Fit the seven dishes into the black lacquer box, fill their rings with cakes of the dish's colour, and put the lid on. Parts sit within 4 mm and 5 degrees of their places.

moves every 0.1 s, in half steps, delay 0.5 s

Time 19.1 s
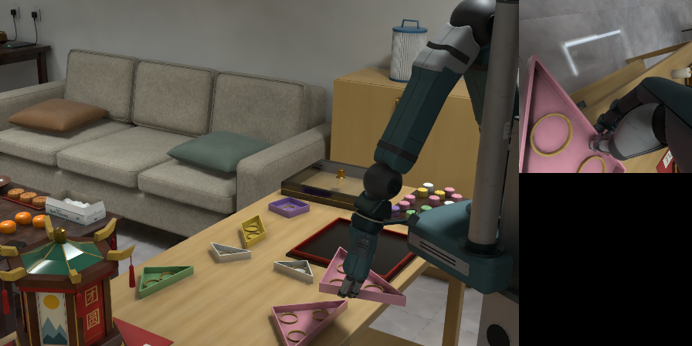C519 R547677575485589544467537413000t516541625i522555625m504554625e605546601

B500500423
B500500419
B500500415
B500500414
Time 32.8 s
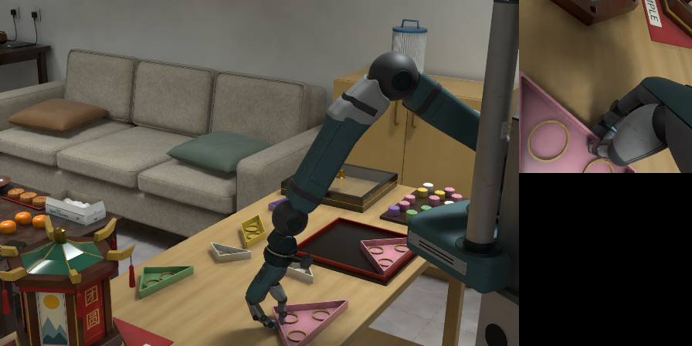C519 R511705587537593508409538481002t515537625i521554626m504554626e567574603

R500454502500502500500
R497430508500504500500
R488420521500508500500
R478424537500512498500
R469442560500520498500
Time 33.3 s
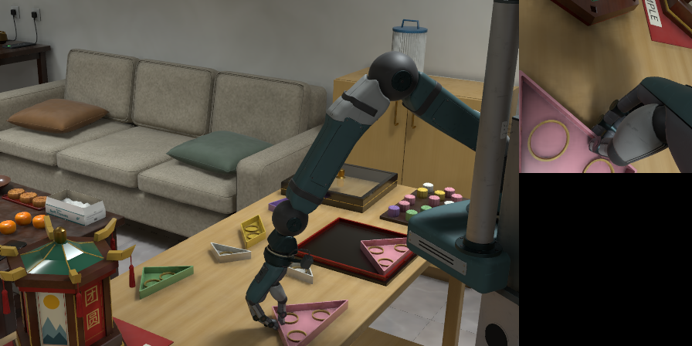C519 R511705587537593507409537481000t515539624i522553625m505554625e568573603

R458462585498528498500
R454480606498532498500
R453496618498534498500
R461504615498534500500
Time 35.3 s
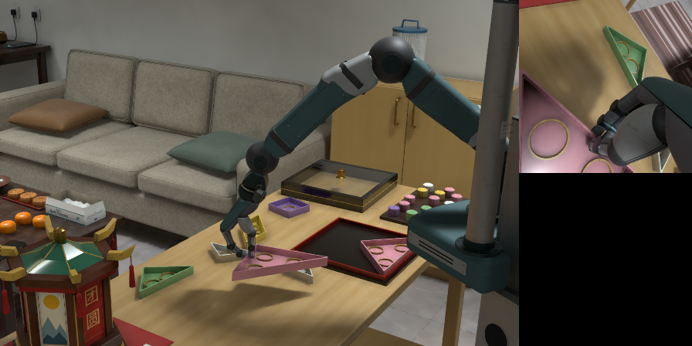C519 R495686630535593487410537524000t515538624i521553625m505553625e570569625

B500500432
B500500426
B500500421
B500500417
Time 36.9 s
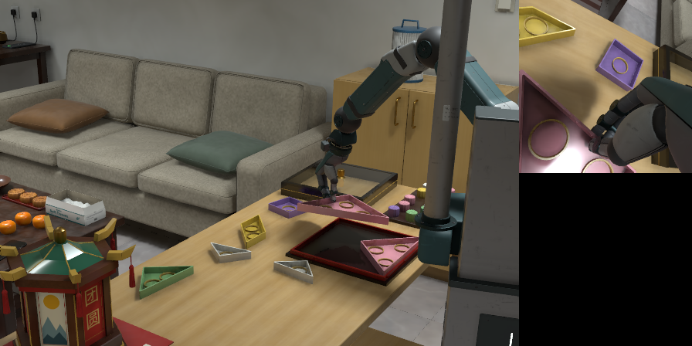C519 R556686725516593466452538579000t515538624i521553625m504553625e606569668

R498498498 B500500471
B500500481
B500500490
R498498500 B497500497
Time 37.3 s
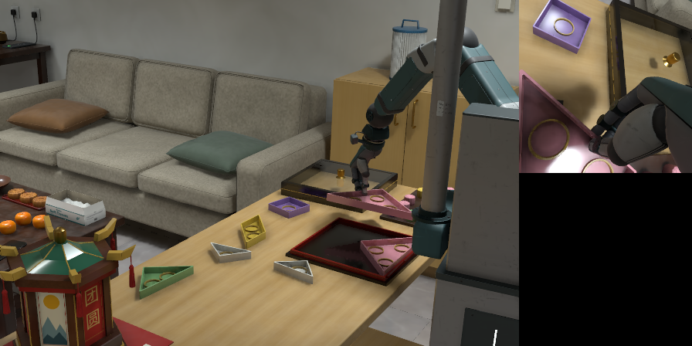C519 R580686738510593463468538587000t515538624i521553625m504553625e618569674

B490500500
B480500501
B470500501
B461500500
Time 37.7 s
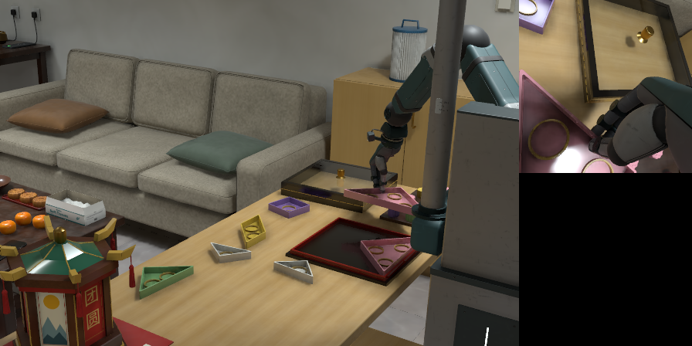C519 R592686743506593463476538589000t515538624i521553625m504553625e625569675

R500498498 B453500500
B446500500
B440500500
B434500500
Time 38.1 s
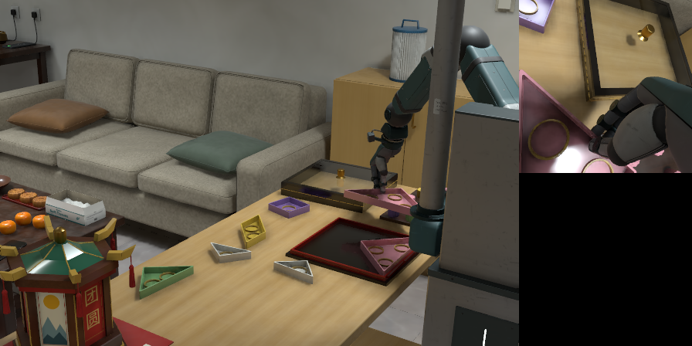C519 R590686741506592462476538589000t515538624i521553625m504553625e623570672

B430500500
B428500500
B427500499
B427500499
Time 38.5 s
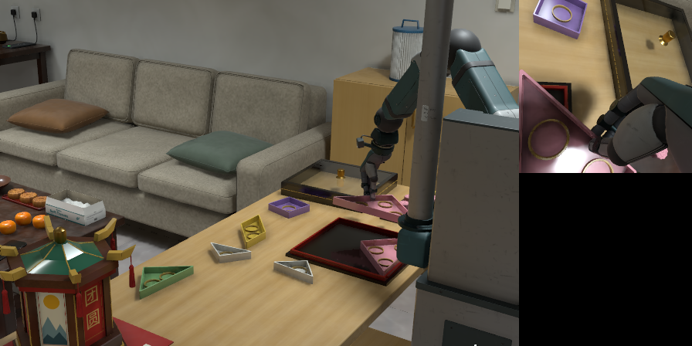C519 R580686725506593462476538589000t515538624i521553625m504553625e613569657

B428500499
B431500500
B435500500
B441500500
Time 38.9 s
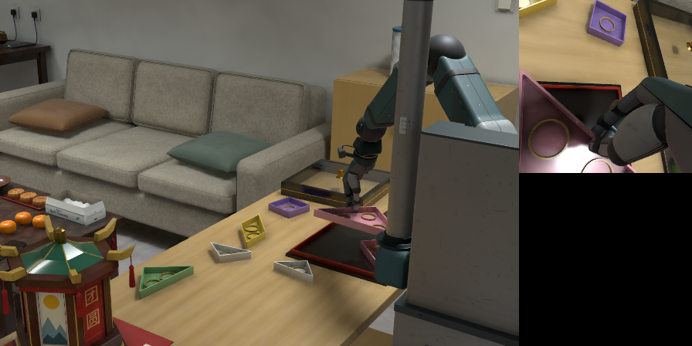C519 R565686702506593463476538589000t515538624i521553625m504553625e597569633

B447500500
B455500500
B463500500
Rt501519493i499491497 B472500500
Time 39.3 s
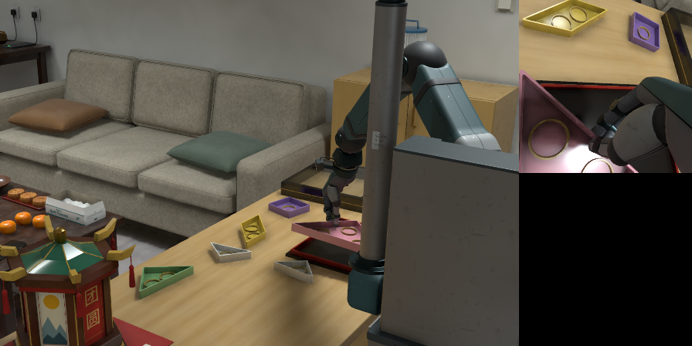C519 R549686677506593463476538590000t515538624i521553625m504553625e581569609

B481500500
B491500500
hold
hold
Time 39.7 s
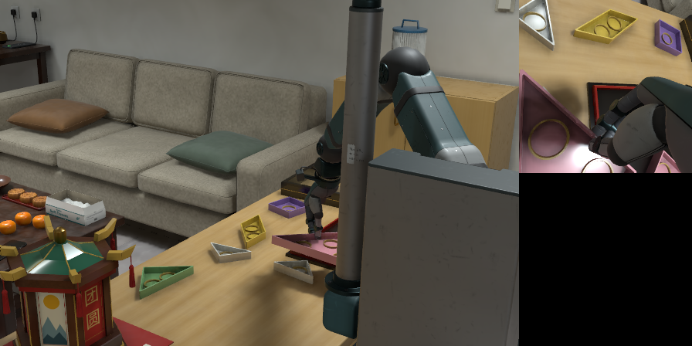C519 R536686658506593463476538590000t515538624i521553625m504553625e569569590

hold
hold
hold
hold
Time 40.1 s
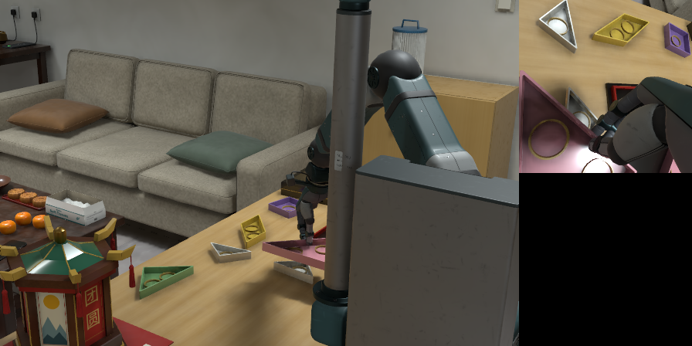C519 R531686651506593463476538590000t515539624i522553625m504554625e564569583

R508498513
R515496528
R526494551498500498500
R538494566498502496500
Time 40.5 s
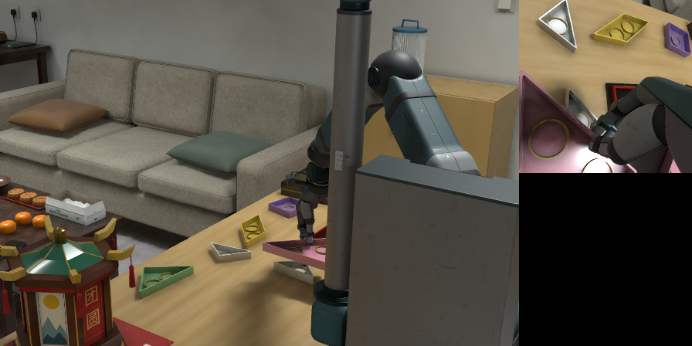C519 R532686651506593463476538590000t515539624i522553626m504554625e564569583

R550492583498502496500
R561494594498502496500
R567502593500502496500
R564514583500502496500
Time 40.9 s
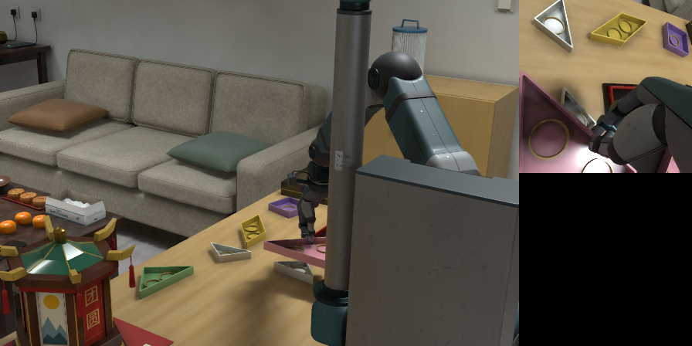C519 R533686654506593463477538590000t515539624i522553626m504554625e565571584

R552528562
R537538542
R521540522
R509534507
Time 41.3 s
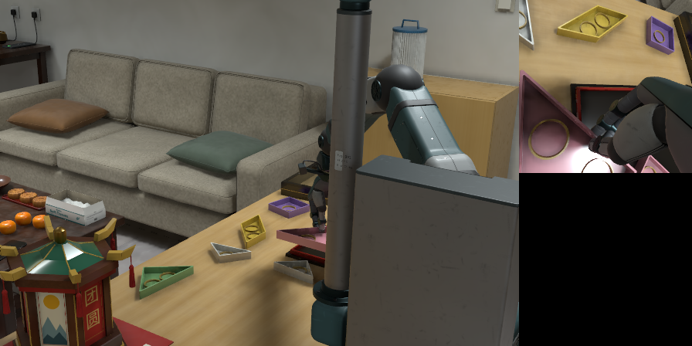C519 R542684670508592461479540589000t515539624i522553626m504554625e569579592

R502520500500500500500
hold
R500500500
hold
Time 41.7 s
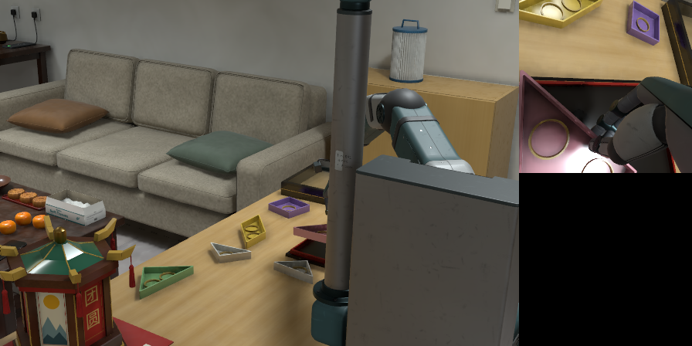C519 R553690684509591461480541589000t515539624i522553626m504554625e573593601

hold
R498504500
R498512502498500500500
R498518502
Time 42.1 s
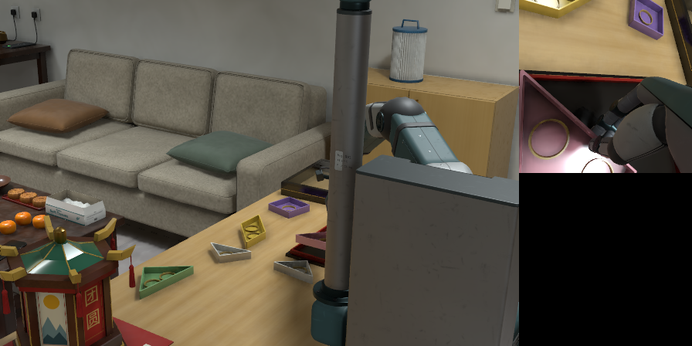C519 R554695685509592461480540589000t515539624i522553626m504554625e573596602

R498516502t501519492i499490495m500494497
R500510500
R502506500
R504504500
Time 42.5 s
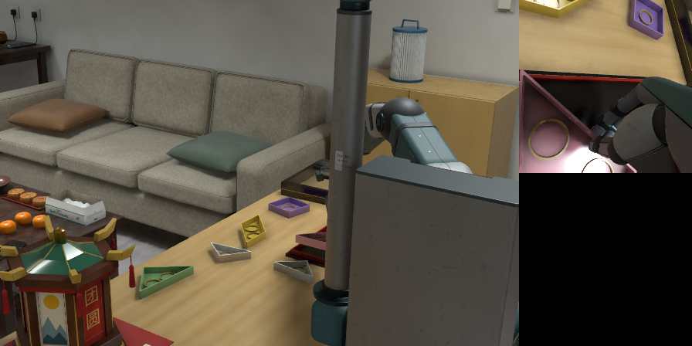C519 R554695685509592461480540589000t515539624i522553626m504554625e573597602

R502508500
R500516500
R500524498
R502518496
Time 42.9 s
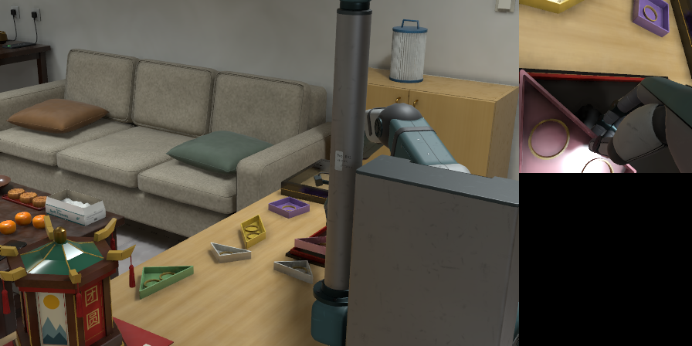C519 R553699686509591460480541589000t515539624i522553625m504554625e573600603

R503506494
hold
hold
hold
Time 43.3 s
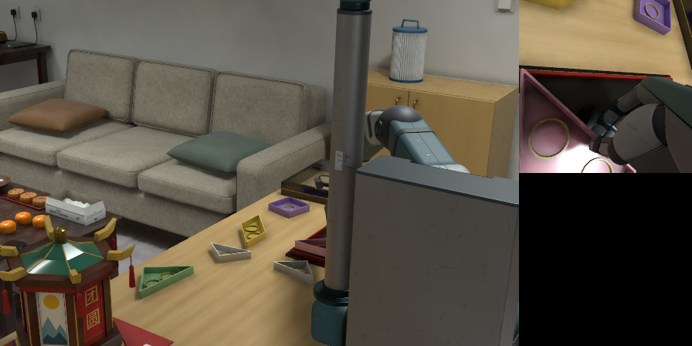C519 R554701686510591461480541589000t515539624i522553625m504554625e573601604

R500500500t501514495i499492498m500495498
Rt500505498i500497499m500498499
Rt500499500i500501500m500501500
Rt500497500i500503499m500503500
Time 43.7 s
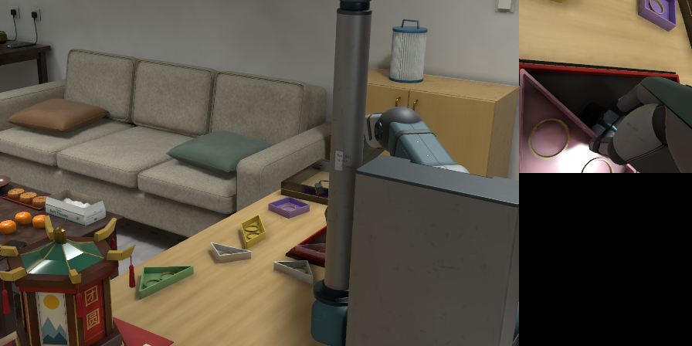C519 R554703685510591461480541589000t515539624i522553625m504554625e573602604

Rt500496500i500505500m500505500
hold
Ri500503500m500504500
Ri500502500
R500496498t500499500i499502500
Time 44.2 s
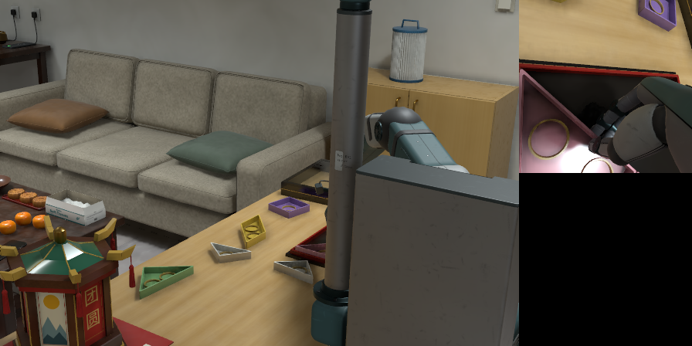C519 R554703685510591461480541589002t515538624i522554625m504554625e573602604

R500476498
R496454496500498500500
R472436485502490500500
R442430470502480498500
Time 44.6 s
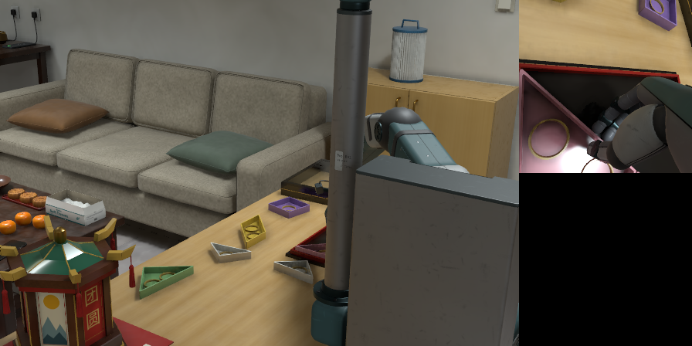C519 R554703685510591460480541589010t515534624i522559625m504560625e573602604

R412438452504470498500
R394454438504462498500
R385470425504458496500
R384480417504456496500
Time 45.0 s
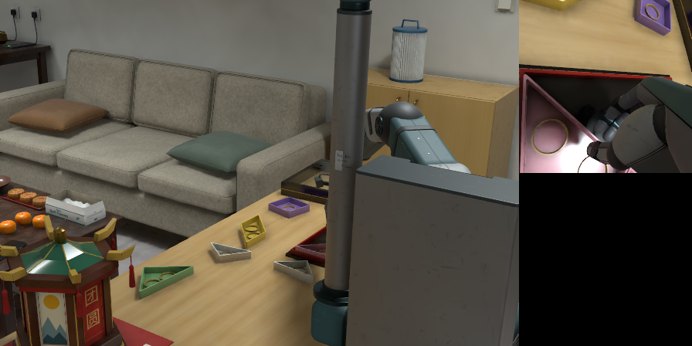C519 R553697684510591461479541589012t515533624i521561625m504561625e573599603

R387488408504454496500
R390492404506454497500
R394496400506454497500
R399500395506454497500
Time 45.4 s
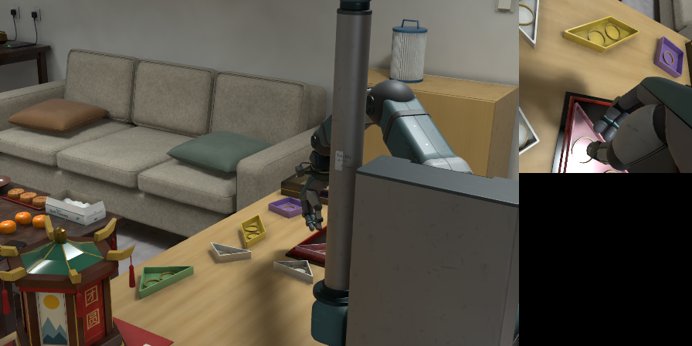C519 R535686674520592467460539583012t515533624i521561625m504561625e566586596

R405502390506454497500
R410504384506454497500
R417506379506452497500
R423506374506452497500
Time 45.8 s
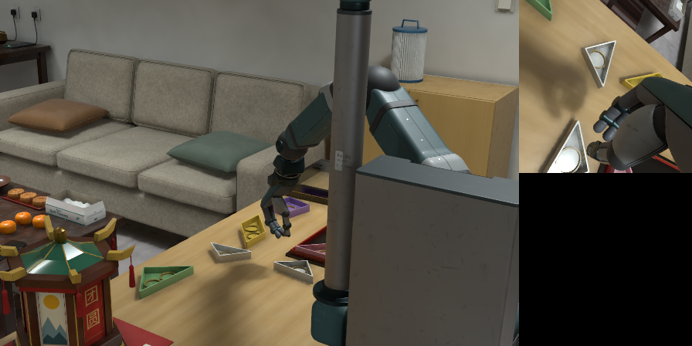C519 R514684655531593479436537568012t515533624i521561625m504561625e556577586

R431506371506452497500
R436506366508450499500
R444506364508450499500
R452508361508448499500
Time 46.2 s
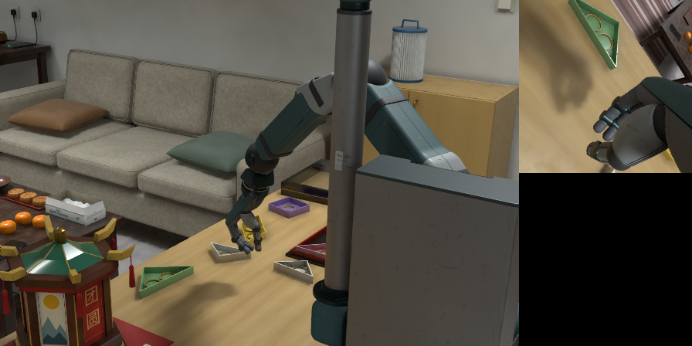C519 R495684633538592495418536545012t515533624i521561625m504561625e547571575

R462508361508450499500
R469506369508452499500
R480504394506462499500
R487504423504472500500
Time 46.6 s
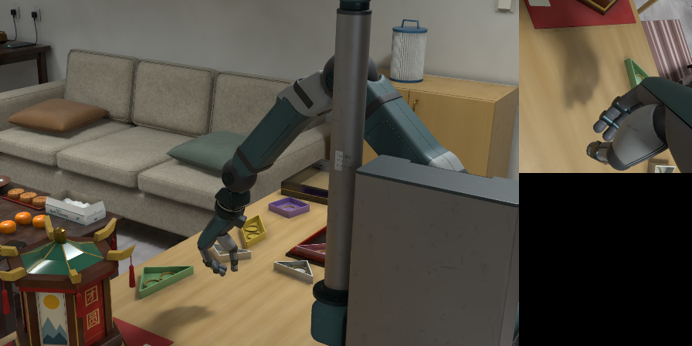C519 R482686608538592514408536515012t515533624i521561625m504561625e541566562

R495502456
R496500482500496500500
hold
hold
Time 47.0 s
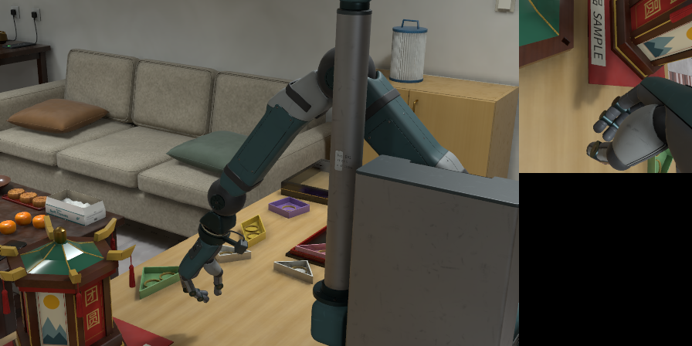C519 R475687582530590531408536484012t515533624i521561625m504561625e537562550

hold
B506500500
B515500500
R502500502 B527500500
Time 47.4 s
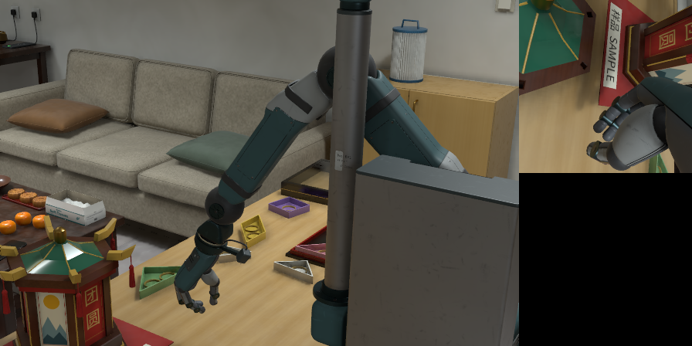C519 R474687575527590535410536476012t515533624i521561625m504561625e537561545

B538500500
B548500501
B556500501
B562500501
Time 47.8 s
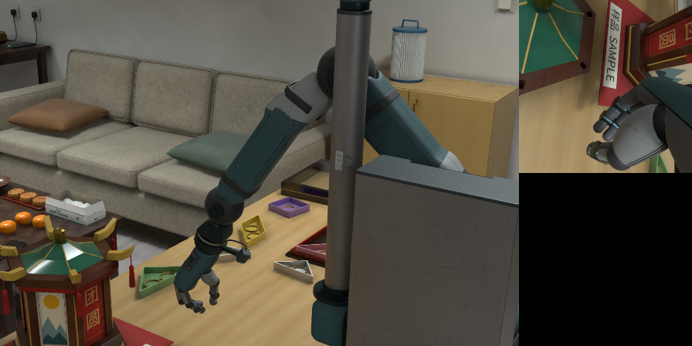C519 R475687575527590535410537477012t515533624i521561625m504561625e537561545

B567500501
B570500501
B571500501
B571500501
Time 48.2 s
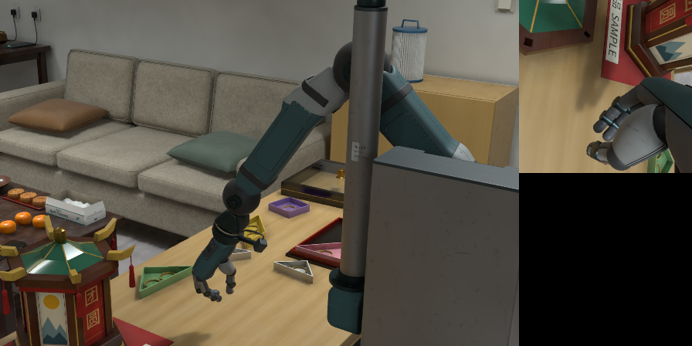C519 R484687589527590535410537476012t515533624i521561625m504561625e545561557

B568500501
B563500501
B556500500
B548500500
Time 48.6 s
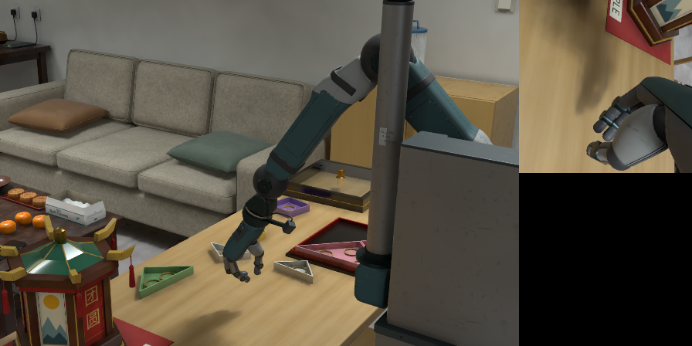C519 R499687612527590535410537476012t515533624i521561625m504561625e560561579

B539500500
B529500501
B517500500
hold
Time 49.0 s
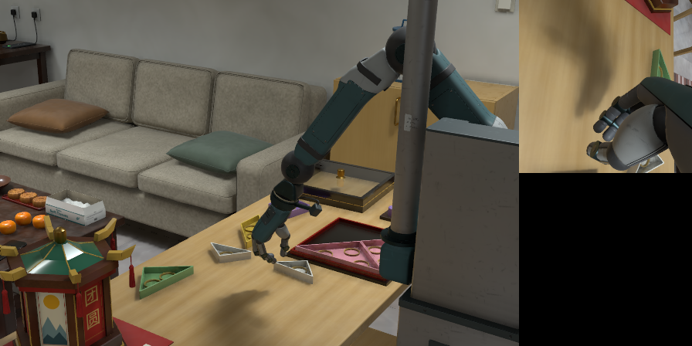C519 R514687635527590535410536476012t515533624i521561625m504561625e575561603

hold
hold
hold
hold
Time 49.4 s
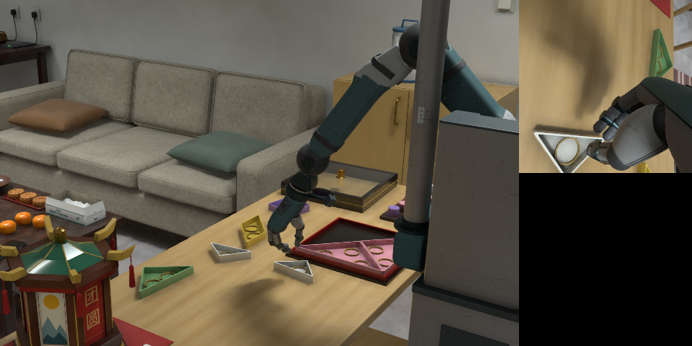C519 R522687647527590535410536476012t515533624i521561625m504561625e584561617

hold
R481498508
R460496521
R428494537
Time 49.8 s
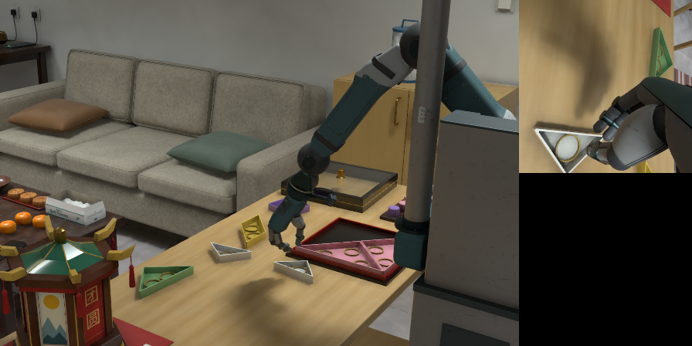C519 R522687648527590535410537476012t515533624i521561625m504561625e585561618

R405492549
R390492557500502502500
R386492560
R384496560
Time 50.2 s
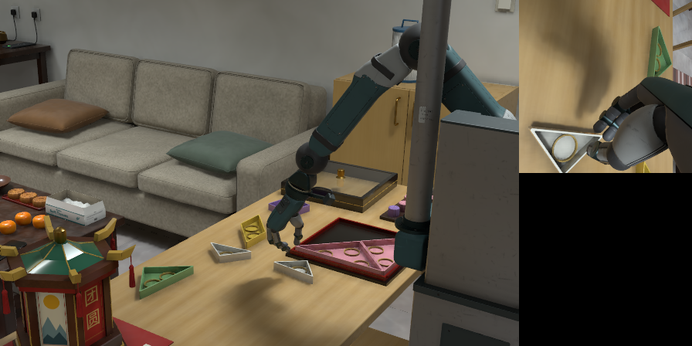C519 R520687649527590535410536476012t515533624i521561625m504561625e584561618

R386504560
R400520554
R418534544
R451544528
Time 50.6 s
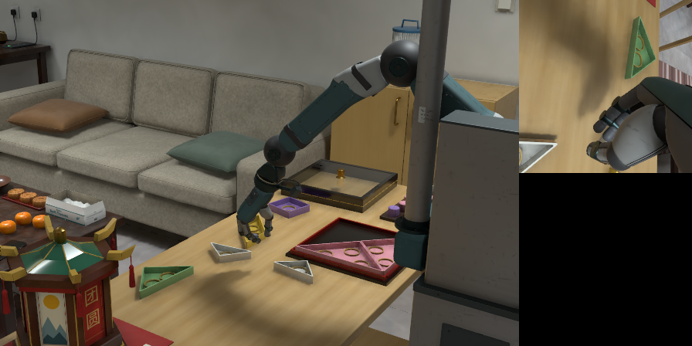C519 R500686659528590535410537477012t515533624i521561625m504561625e576571623

R477544513
R495528505
R500510500500500502500
hold
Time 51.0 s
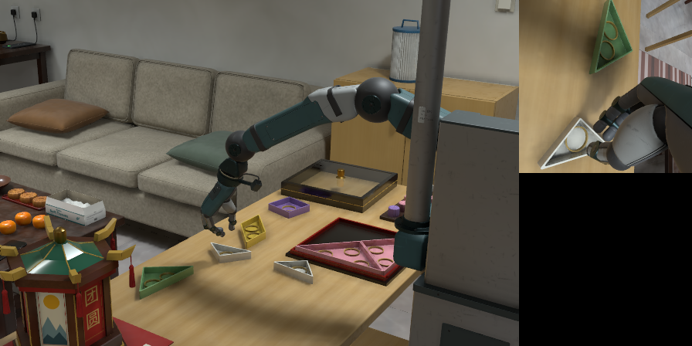C519 R478688670528590535410537477012t515533624i521561625m504561625e565592628

hold
R500522502
R500542502
R500554502500500500500
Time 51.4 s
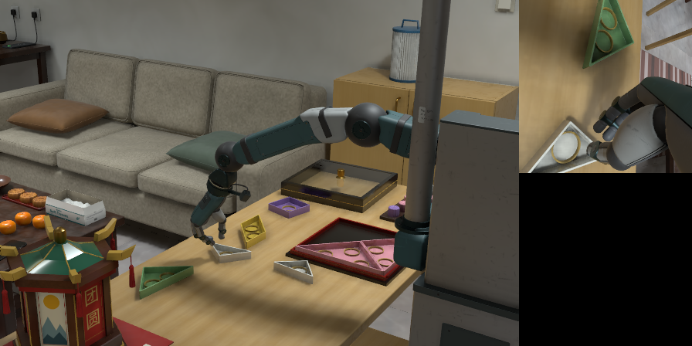C519 R473695672527590535410537477012t515533624i521561625m504561625e560606630

R500544502
R502528500
hold
hold
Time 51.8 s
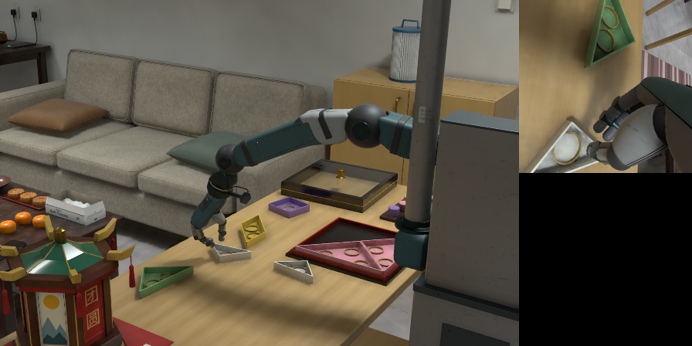C519 R474698672527590535410536477012t515533624i521561625m504561625e560607630

R500500500
Rt500505500i500497501m500495500
hold
Ri500496500m500495500
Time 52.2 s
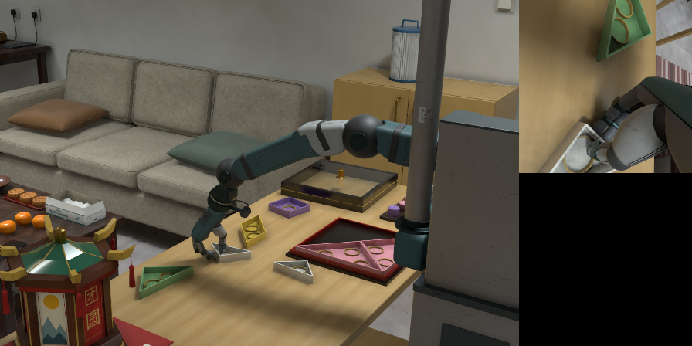C519 R474705673527590535410536478012t515533624i521560625m504561625e559613631

Rt500504500i500494500m500495500
Rt500504500i500494500m500495500
Rt500501500i500497500m500499500
Rt501505498i500498498m500499499
Rt501508497i500497497m500499498
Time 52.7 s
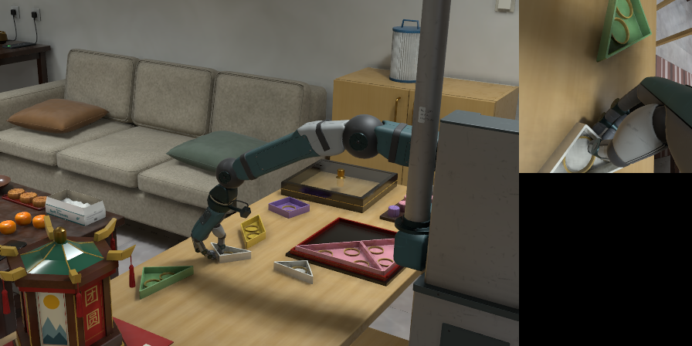C519 R474705672527590535410536477005t515537624i521557626m504557625e559613631

R500498500i500497498
R500482500t500508498i499495499m500496499
R502462500t500507498i499494499
R508436501500502502500
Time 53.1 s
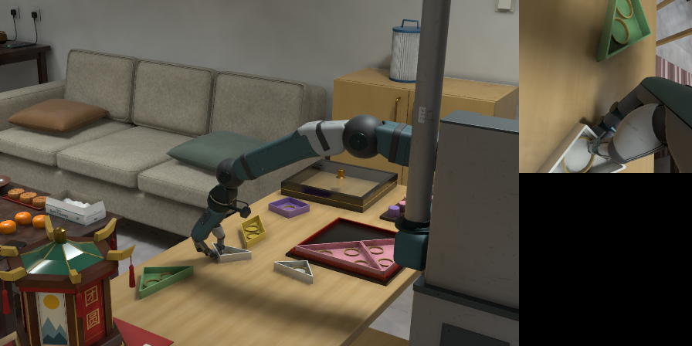C519 R473705672527590535410536477002t515537625i521554626m504554626e559613631

R518418502500504502500
R541410505498508502500
R565416507498512502500
R593432507499518506500
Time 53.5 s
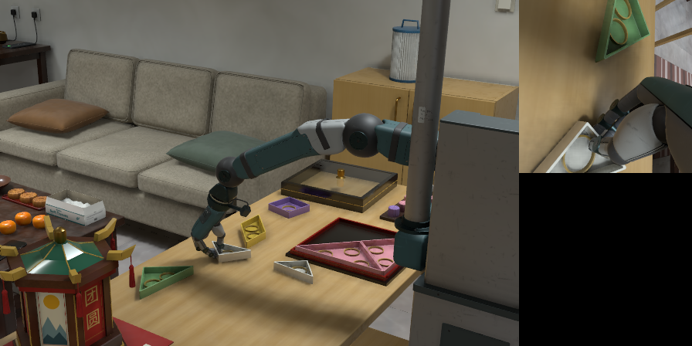C519 R473703673527590535410536478000t515539624i521555626m504554625e559613631

R616450507497524508500
R629472503497526508500
R633488501497528508500
R634500495497528508500
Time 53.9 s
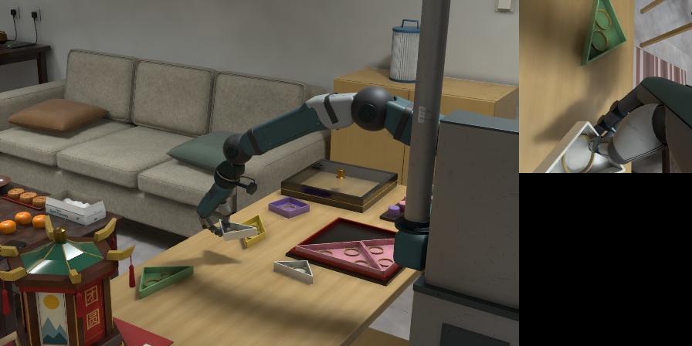C519 R479687673527590534408535481000t515539624i521554626m504553626e563597630

R636506490497528508500
R635510484497528508500
R633510481497528508500
R620508478497526506500
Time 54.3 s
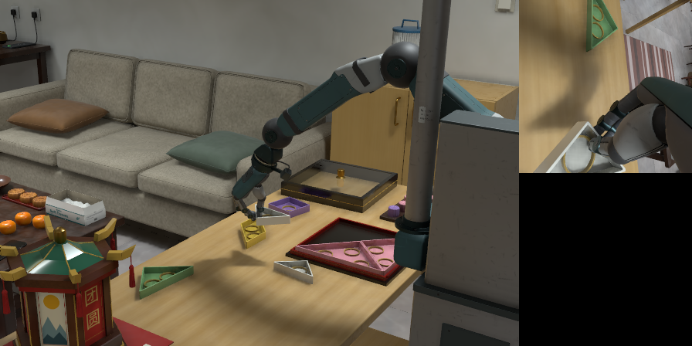C519 R502679674526592529404528496000t515539624i521554626m504553626e577573629

R604508480497522506500
R577506483498516504500
R553504488498512502500
R528502495
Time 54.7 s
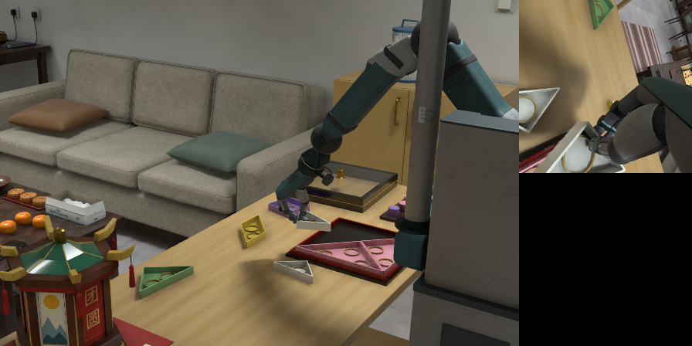C519 R529680671524595522403521515000t515539624i521554626m504553626e592559626

R510502501500502500500
R502500502
hold
hold
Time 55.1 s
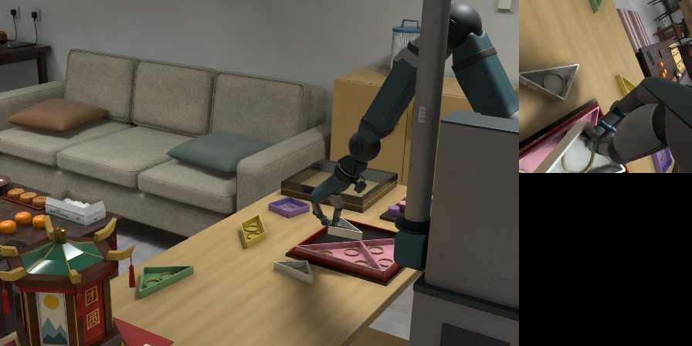C519 R548681667522596517406516529000t515539624i521554626m504553626e602552623

B506500500
B517500500
B530500500
Rt499506498 B542500500
